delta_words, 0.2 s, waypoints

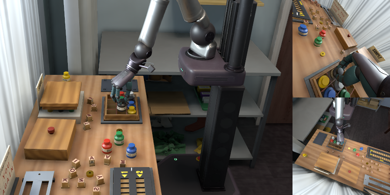R -68 798 1361, 0 100 0, -81 0 -58, 18, tips 15 29 124, 24 62 126, 6 63 125, -10 43 56, -22 41 51. Base. Camera 1693, 2 50 87, 100 -5 0

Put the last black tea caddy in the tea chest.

R down 2 tipnear 1 cw 1 close 14t502518495i498489497m500493498r500499500l501500500
